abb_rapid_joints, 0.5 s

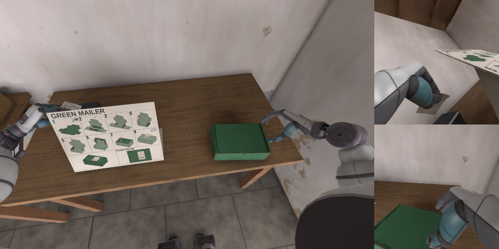R joints -18 37 29 121 70 -57 11, 450 -427 150, 15 52 -84, 99 -13 9, 80, tips 21 8 153, 29 108 155, 6 108 154. L joints 21 43 3 66 139 -69 -97, 671 489 165, 54 -65 -53, -34 40 -85, 0, tips 21 -51 152, 25 -67 154, 9 -55 79. Torso joints 554. Base. Camera 120 -10 743, 57 -8 -82, -14 -99 0
T_ROB_R: MoveAbsJ [-18.2,36.7,28.5,121.2,69.7,-56.6,10.8], vmax, fine, tool0;
T_ROB_R: g_MoveTo 79.7;
T_ROB_R: Set_thumb [21.1,7.8,153.1];
T_ROB_R: Set_index [29.4,107.6,154.6];
T_ROB_R: Set_middle [5.8,108.3,154.4];
T_ROB_L: MoveAbsJ [21.2,42.8,2.7,66.3,138.8,-68.7,-97.2], vmax, fine, tool0;
T_ROB_L: g_MoveTo 0.0;
T_ROB_L: Set_thumb [21.1,-51.2,152.2];
T_ROB_L: Set_index [25.0,-66.7,154.0];
T_ROB_L: Set_middle [8.9,-54.8,79.2];
Set_torso [553.8];
Set_base [0.0,0.0,0.0];

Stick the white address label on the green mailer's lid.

T_ROB_R: MoveAbsJ [-18.2,36.7,28.5,121.1,69.7,-56.6,10.8], vmax, fine, tool0;
T_ROB_R: g_MoveTo 80.2;
T_ROB_R: Set_thumb [21.2,7.5,153.1];
T_ROB_R: Set_index [29.4,107.8,154.6];
T_ROB_R: Set_middle [5.9,108.5,154.4];
T_ROB_L: MoveAbsJ [18.8,49.1,4.3,79.0,140.9,-61.0,-87.4], vmax, fine, tool0;
T_ROB_L: g_MoveTo 0.5;
T_ROB_L: Set_thumb [24.1,-59.2,149.2];
T_ROB_L: Set_index [26.5,-57.5,150.7];
T_ROB_L: Set_middle [8.9,-55.8,78.2];
Set_base [0.0,0.1,0.0];
